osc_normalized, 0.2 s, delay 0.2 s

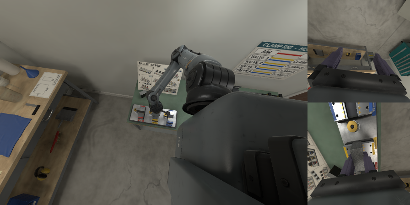R 188 -290 155, 0 -9 -100, -1 100 -9, 30. L 337 423 305, 36 22 -91, -14 97 18, 94. Base. Head -80 69. Camera 170 -55 997, 6 -36 -93, -98 -17 0

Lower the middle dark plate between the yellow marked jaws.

[-0.001, -0.010, -0.005, 0.056, -0.004, 0.001, 0.99, 0.000, 0.000, 0.000, 0.000, 0.000, 0.000, -1.00, 0.000, 0.000, 0.000, 0.000, 0.000]
